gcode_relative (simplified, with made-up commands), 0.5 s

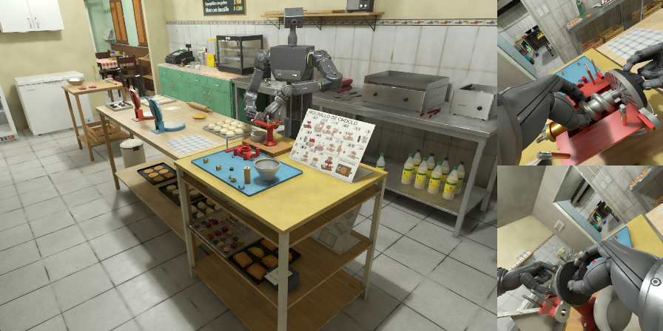R 535 -22 187, 36 93 1, 93 -36 0, 28, tips 13 19 105, 20 59 105, 6 61 105, -8 34 56, -18 32 50. L 578 79 183, -8 -25 -97, -93 36 -1, 24, tips 11 -21 104, 21 -55 106, 5 -61 105, -8 -35 50, -18 -34 45. Base. Camera 2273 955 765, -78 -47 -42, -50 86 -3

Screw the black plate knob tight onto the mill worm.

T1 G91 G1 X9.4 Y-2.7 Z-31.5 A0.0 B0.0 C0.0 S26.7
T1 M100 (middle) 0.1 -1.6 -0.8
T2 G91 G1 X0.0 Y-0.2 Z0.0 A0.0 B0.0 C0.0 S9.2
T2 M100 (thumb) 0.6 -0.7 -1.0
T2 M100 (index) 0.1 1.7 -0.9
T2 M100 (middle) 0.3 2.2 -0.7
T2 M100 (little) -0.2 0.0 -1.0
